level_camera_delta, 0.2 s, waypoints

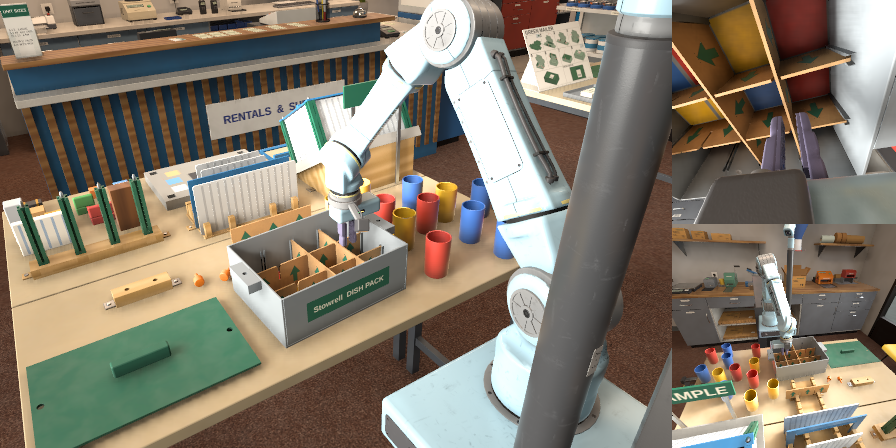R 3 558 910, -1 100 2, 84 0 54, 13. Base. Camera 661, -1 50 87, 100 3 0

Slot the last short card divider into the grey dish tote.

R498470501500515500500 B500501500
